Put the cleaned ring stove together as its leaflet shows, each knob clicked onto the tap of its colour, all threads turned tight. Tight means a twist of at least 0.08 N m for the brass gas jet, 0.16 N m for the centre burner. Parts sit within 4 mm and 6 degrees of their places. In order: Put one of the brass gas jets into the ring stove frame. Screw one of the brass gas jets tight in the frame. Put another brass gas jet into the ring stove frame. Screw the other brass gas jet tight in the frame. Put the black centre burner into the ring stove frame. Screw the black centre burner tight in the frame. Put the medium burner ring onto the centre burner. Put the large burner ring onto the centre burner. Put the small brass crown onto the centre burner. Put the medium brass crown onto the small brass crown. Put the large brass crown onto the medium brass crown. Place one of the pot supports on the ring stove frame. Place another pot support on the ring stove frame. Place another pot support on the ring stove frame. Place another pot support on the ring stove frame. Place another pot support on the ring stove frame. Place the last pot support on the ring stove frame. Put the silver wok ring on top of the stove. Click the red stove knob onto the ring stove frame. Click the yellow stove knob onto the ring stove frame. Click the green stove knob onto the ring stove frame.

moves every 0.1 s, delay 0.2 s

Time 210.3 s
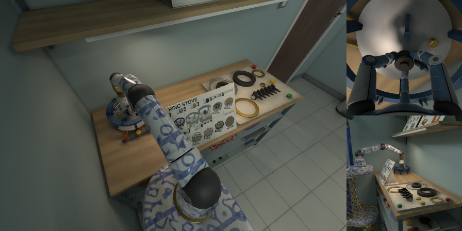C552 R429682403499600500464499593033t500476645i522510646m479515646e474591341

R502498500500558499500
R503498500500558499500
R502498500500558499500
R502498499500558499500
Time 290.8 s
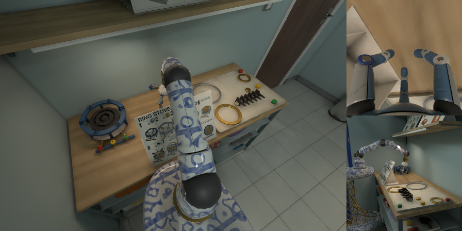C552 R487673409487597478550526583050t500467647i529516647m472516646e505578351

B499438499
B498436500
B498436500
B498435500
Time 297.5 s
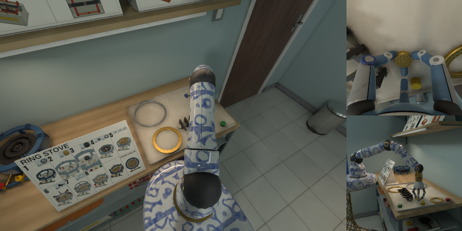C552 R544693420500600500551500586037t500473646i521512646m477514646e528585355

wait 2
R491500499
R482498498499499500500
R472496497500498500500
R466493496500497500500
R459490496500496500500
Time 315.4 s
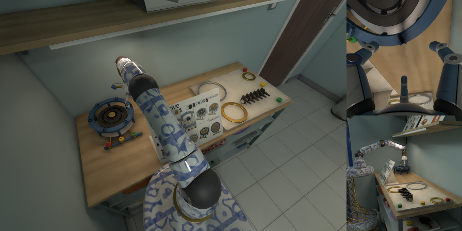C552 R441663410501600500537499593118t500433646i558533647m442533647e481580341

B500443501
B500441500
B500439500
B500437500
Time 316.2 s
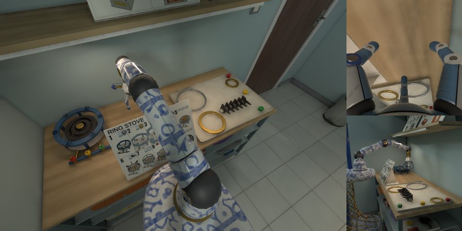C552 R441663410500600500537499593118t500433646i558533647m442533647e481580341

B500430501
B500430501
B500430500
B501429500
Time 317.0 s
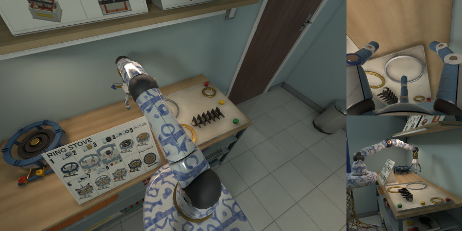C552 R441663409500600500537500593118t500433646i558533647m442533647e481580341

B500434501
B500435500
B500437500
B500440500
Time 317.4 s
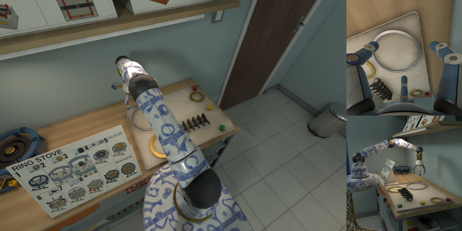C552 R441663409500600500537500593118t500433646i558533647m442533647e481580341

B500442500
B500445500
B500448500
B500451500
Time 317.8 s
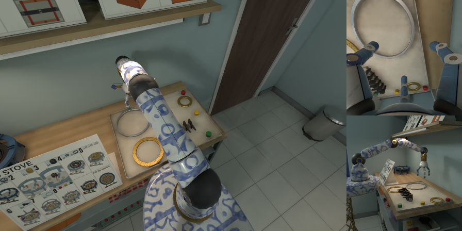C552 R441663410500600500537499593118t500433646i558533647m442533647e480580341

B500454500
B500458500
B500461501
B500465501
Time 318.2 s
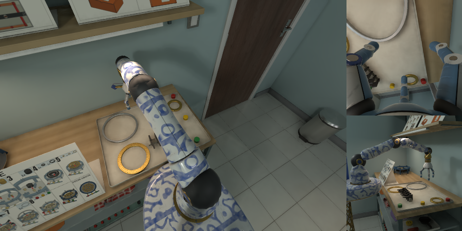C552 R441663410500600500537499593118t500433646i558533647m442533647e480580341

B500469500
B500473500
B500478500
B500482500
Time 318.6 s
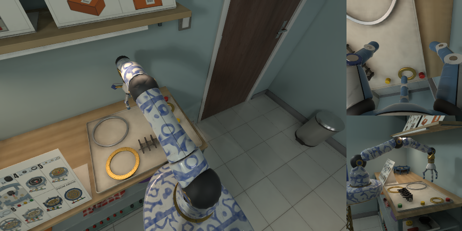C552 R441663409500600500537500593118t500433646i558533647m442533647e479580340

B500487500
B500490500
hold
hold
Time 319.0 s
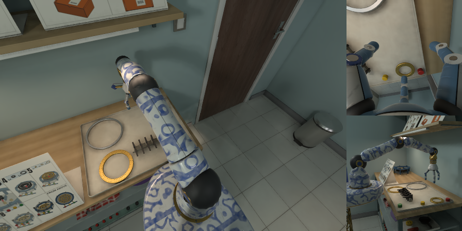C552 R441663410500600500537500593118t500433646i558533647m442533647e478580340

hold
hold
hold
hold
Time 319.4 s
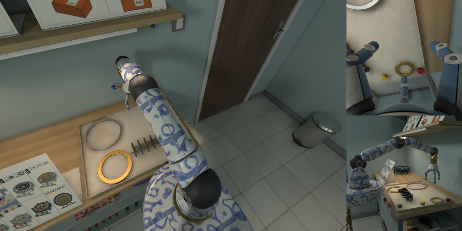C552 R441663410500600500537499593118t500433646i558533647m442533647e478580340

R502501500500499500500
R511504502500493500500
R522509504500486500500
R533514505500479500500
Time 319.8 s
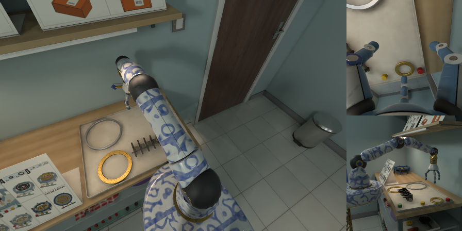C552 R442663410500600500536499593118t500433646i558533647m442533647e479579340

R540517506499475500500
R545519507499472500500
R548521508499470500500
R546521507500470501500
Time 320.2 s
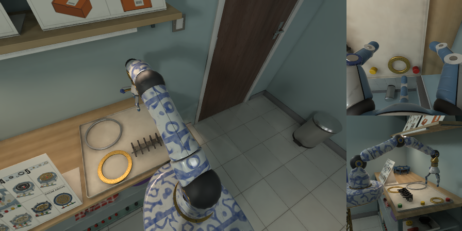C552 R456669412500600500505500600118t500433646i558533647m442533647e487576343

R542520507500473501500
R534519505500477500500
R527519504500481500500
R516516502500488500500
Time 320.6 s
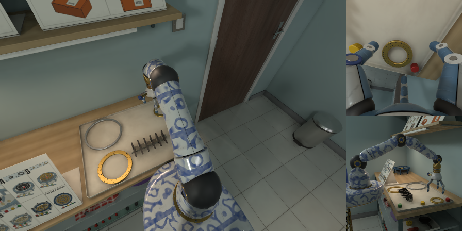C552 R474678416500600500465500594118t500433646i558533647m442533647e497577348

R507513501
R501508500
hold
R500500500500500500500
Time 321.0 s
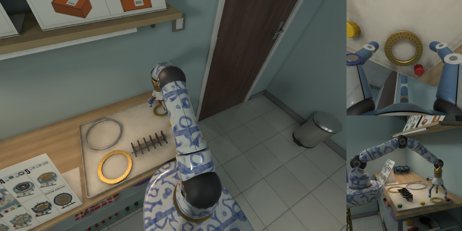C552 R480685416500600500452500588118t500433646i558533647m442533647e500580350

hold
hold
R500501500
R500503500
R500505500
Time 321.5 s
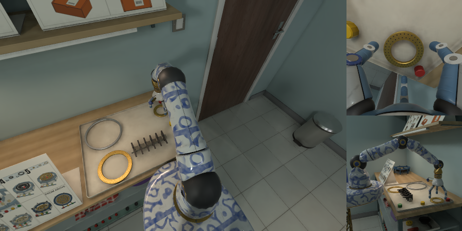C552 R480685416500600500452500588118t500433646i558533647m442533647e500580350

R500506500
R501506500
R501505500
R500505500
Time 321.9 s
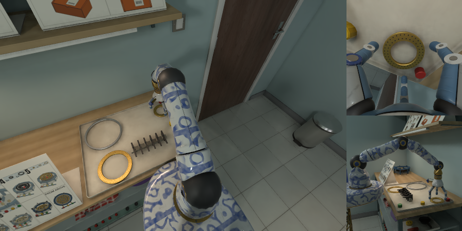C552 R480688416500600500452500588118t500433646i558533647m442533647e500581351

R500506500
R500506500
R500506500
R500505500
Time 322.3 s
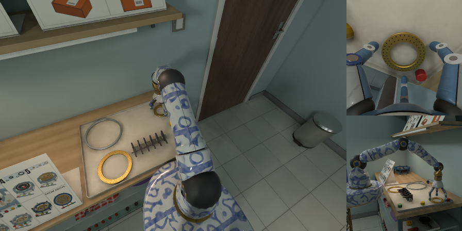C552 R480690417500600500452500588118t500433646i558533647m442533647e500583351

R500506500
R500506500
R500505500
R500504500
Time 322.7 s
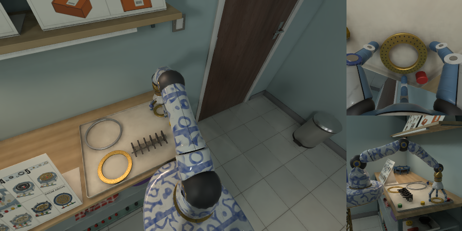C552 R480693417500600500452500588118t500433646i558533647m442533647e500585352

R500500500
hold
hold
hold
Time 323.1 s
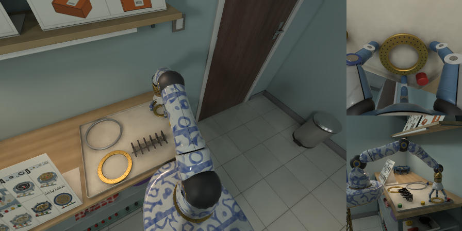C552 R480693417500600500452500588118t500433646i558533647m442533647e500585352

hold
Rm500501500
Rt500505500i499500500m501500500
Rt500508500i496498500m504498500
Rt500505500
Rt500498500i496498500m504497500
Ri496498500m504497500
Ri496497500m505497500
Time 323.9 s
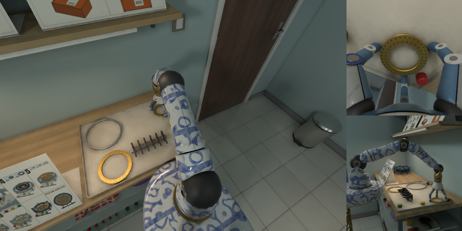C552 R480693417500600500452500588111t500436646i555532647m445532646e500585352

Ri496497500m505497500
Ri501500500m505497500
Rt500504500i497498500m503498500
Rt500509501i491495501m509495501
Rt500514501i484491500m515492500
Rt500515500i480489499m520489499
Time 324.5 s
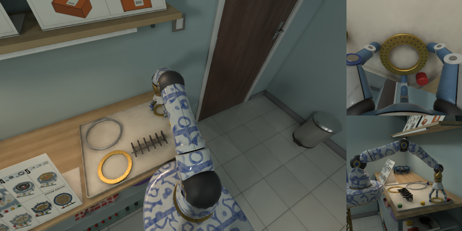C552 R480693417500600500452500588106t500437647i553530646m448529646e500585352

hold
hold
Rt500513500
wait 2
R494494499
R487488497
R480480496
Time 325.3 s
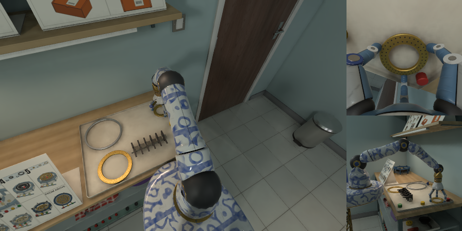C552 R479692416500600500452500588104t500439647i552530647m449529646e499584352

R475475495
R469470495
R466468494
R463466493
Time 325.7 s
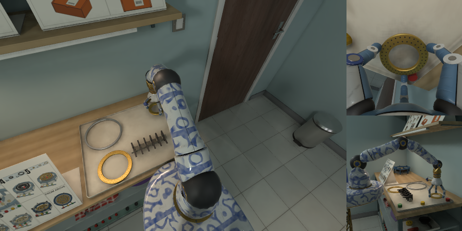C552 R469683414500600500452500588104t500439647i552530647m449529646e495580348

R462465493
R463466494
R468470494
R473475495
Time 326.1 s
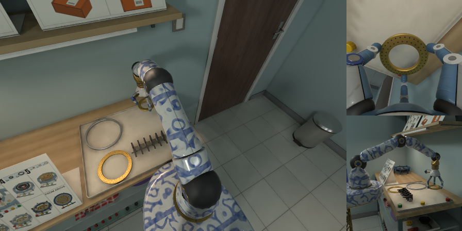C552 R454669412500600500452500588104t500439647i552530647m449529646e488577344

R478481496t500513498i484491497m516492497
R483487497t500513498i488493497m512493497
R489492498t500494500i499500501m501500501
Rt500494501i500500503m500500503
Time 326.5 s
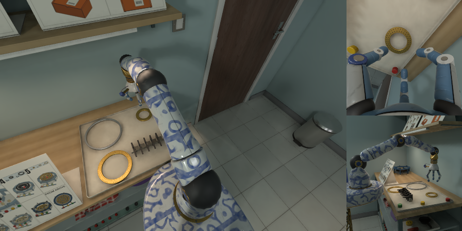C552 R444660410500600500452500588055t500459645i529516644m473516644e484577342

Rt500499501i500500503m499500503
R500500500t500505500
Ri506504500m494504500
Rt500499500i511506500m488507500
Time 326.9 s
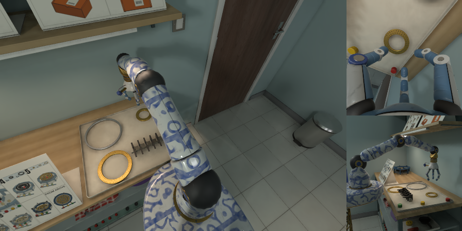C552 R443660410500600500452500588056t500456647i528516647m473516647e483577342

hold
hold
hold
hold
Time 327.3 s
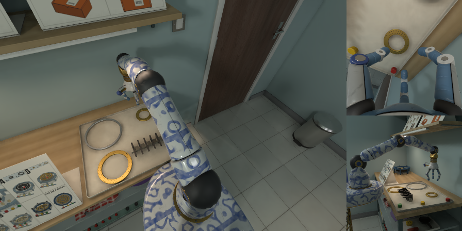C552 R443660410500600500452500588072t500456646i538522647m462522647e483577342

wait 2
R504508499t500496500i504502500m496502500
R508518497t500490500i509505500m491505500
R511526496t500485500i513508500m487507500
R513530496t500482500i515509500m485509500
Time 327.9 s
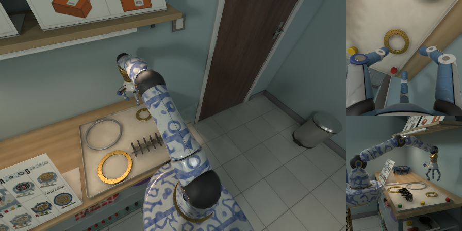C552 R444662409500600500452500588077t500454647i540523647m460523647e484577342

R513531496t500486500i513508500m488507500
R512530496m492505500
R509526497
R506523498
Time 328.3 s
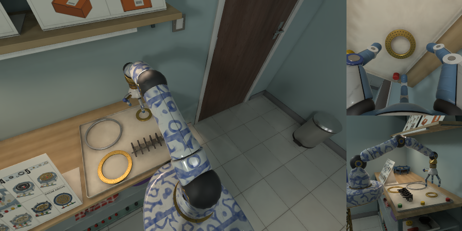C552 R449674408500600500452500588114t500434647i556532647m444532647e485578343

R503518499
R501512499
R501506500
hold
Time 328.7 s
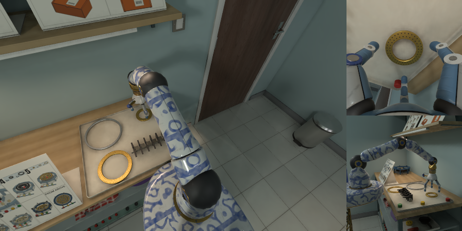C552 R451683407500600500452500588119t500433647i558534647m442534647e485581345

hold
hold
R500501500
R500504500
R500506500
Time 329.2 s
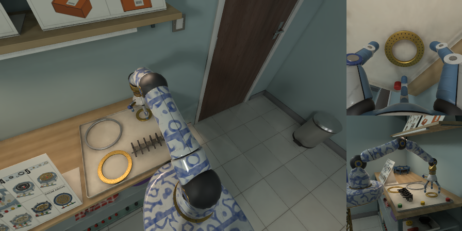C552 R451685407500600500452500588119t500433647i558534647m442534647e485582345

R500506500
R500505500
R500505500
R499505500
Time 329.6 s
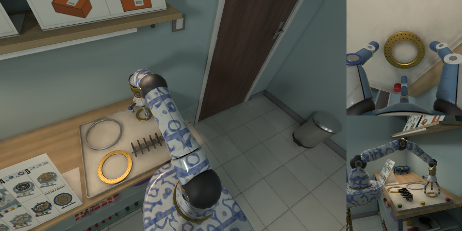C552 R451687407500600500452500588119t500433647i558534647m442534647e485583345

R499506500
R500506500
R501506500
R500505500
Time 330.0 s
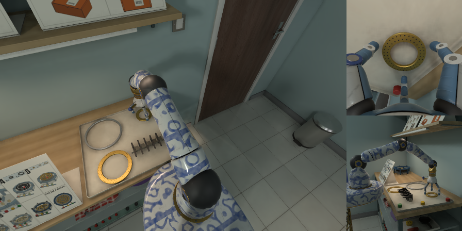C552 R451690407500600500452500588119t500433647i558534647m442534647e484585346

R500505500
R500506500
R501506500
R500506499
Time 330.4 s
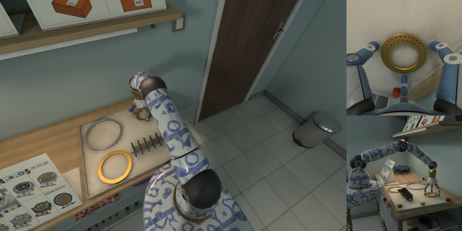C552 R451692407500600500452500588119t500433647i558534647m442534647e484586346

R500505499
R500500500
hold
hold
